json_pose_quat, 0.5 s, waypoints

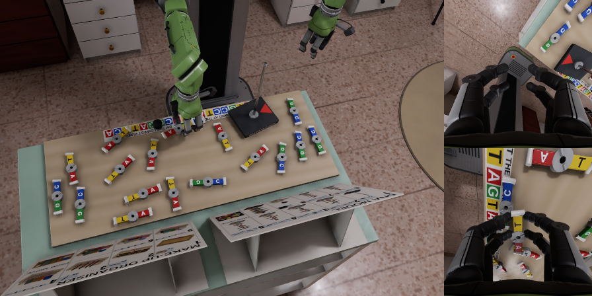R 438 -238 64, 1 -6 -100, 97 25 -1, 17, tips 18 -16 146, 18 17 146, -18 17 146, -18 -18 146. L 331 200 189, -4 -3 -100, 57 -82 0, 32, tips 18 24 146, 18 -24 146, -18 -24 146, -18 24 146. Base. Camera 1078 -366 1063, -46 19 -87, 27 96 6
{"right": {"position": [0.438, -0.238, 0.064], "rotation": [0.022, 0.613, 0.789, -0.021], "gripper": 0.017, "thumb": [0.018, -0.016, 0.146], "index": [0.018, 0.017, 0.146], "middle": [-0.018, 0.017, 0.146], "ring": [-0.018, -0.018, 0.146]}, "left": {"position": [0.331, 0.200, 0.189], "rotation": [0.008, 0.954, 0.300, -0.022], "gripper": 0.032, "thumb": [0.018, 0.024, 0.146], "index": [0.018, -0.024, 0.146], "middle": [-0.018, -0.024, 0.146], "ring": [-0.018, 0.024, 0.146]}, "base": [0.000, 0.000, 0.000]}

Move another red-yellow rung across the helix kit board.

{"right": {"position": [0.442, -0.208, 0.043], "rotation": [0.019, 0.704, 0.709, -0.020], "gripper": 0.002, "thumb": [0.018, -0.003, 0.141], "index": [0.018, -0.003, 0.138], "middle": [-0.018, -0.004, 0.137], "ring": [-0.018, 0.005, 0.137]}, "left": {"index": [0.018, -0.024, 0.147], "middle": [-0.018, -0.024, 0.147]}}
